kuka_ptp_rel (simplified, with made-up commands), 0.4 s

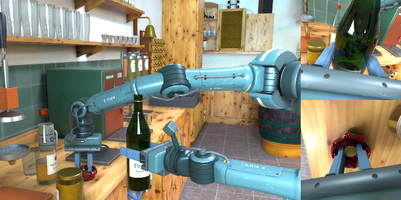R joints 92 22 125 38 60 70 -108, 519 -577 23, 1 0 -100, 82 -57 1, 25. L joints 58 -16 -77 55 -28 9 -99, 478 -348 156, 24 -97 0, -97 -24 1, 62. Torso joints 346. Camera 898 276 409, -60 -79 -16, -80 60 1

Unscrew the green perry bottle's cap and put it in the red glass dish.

R: PTP_REL {A1 0.27, A2 -0.41, A3 -0.07, A4 0.88, A5 0.03, A6 -0.52, A7 -0.34}
R: GRIP(40.3)
L: PTP_REL {A1 0.01, A2 0.03, A3 -0.01, A4 0.06, A5 0.00, A6 -0.03, A7 0.01}
L: GRIP(52.5)
